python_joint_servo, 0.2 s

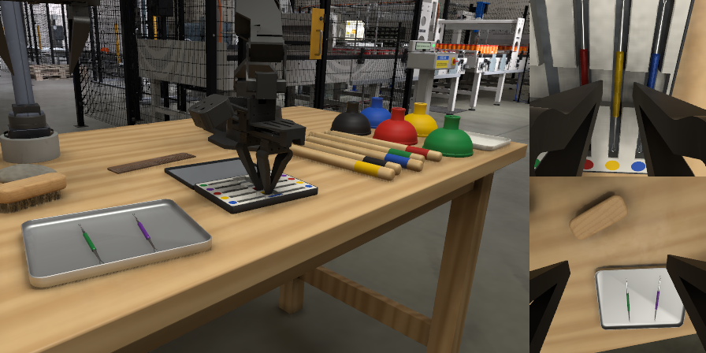R joints 64 41 33 1 106 65, 289 7 192, -2 0 -100, 1 100 0, 66. L joints 29 17 108 0 55 -57, 403 281 20, 0 0 -100, 100 6 0, 21. Camera 942 -59 234, -80 51 -30, 53 85 3
right.servo_j([1.116, 0.715, 0.584, 0.022, 1.852, 1.129])
right.gripper.move(0.066)
left.servo_j([0.507, 0.302, 1.884, -0.006, 0.954, -0.996])
left.gripper.move(0.021)

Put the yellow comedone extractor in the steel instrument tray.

left.servo_j([0.506, 0.307, 1.886, -0.001, 0.945, -1.002])
